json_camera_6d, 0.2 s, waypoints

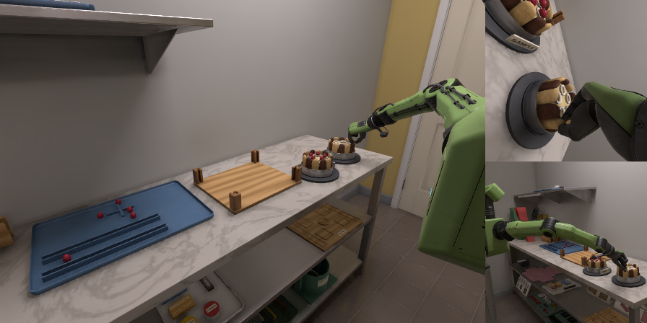R 561 -102 1242, 21 54 82, -91 -20 36, 0, tips 16 35 124, 16 56 126, 7 45 62, -10 43 56. Base. Camera 1323, -3 -92 -39
{"arm": {"position": [0.561, -0.102, 1.242], "rotation": [-0.355, 0.821, -0.447, -0.910, -0.195, 0.365], "gripper": 0.000, "thumb": [0.016, 0.035, 0.124], "index": [0.016, 0.056, 0.126], "middle": [0.007, 0.045, 0.062], "ring": [-0.010, 0.043, 0.056]}, "base": [0.000, 0.000, 0.000]}

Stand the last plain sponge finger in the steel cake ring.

{"arm": {"position": [0.561, -0.102, 1.242], "rotation": [-0.355, 0.821, -0.448, -0.911, -0.196, 0.364], "gripper": 0.002, "thumb": [0.016, 0.033, 0.124], "index": [0.016, 0.058, 0.126], "middle": [0.007, 0.045, 0.062], "ring": [-0.010, 0.042, 0.056]}, "base": [0.000, 0.000, 0.000]}
